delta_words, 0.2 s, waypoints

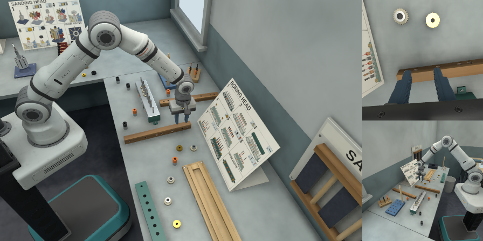R 41 905 838, -1 100 0, -96 -1 -29, 35. Base. Camera 1019, 3 73 68, 100 -4 0

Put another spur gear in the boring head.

R right 50 down 40 near 70 ccw 1 B499500500
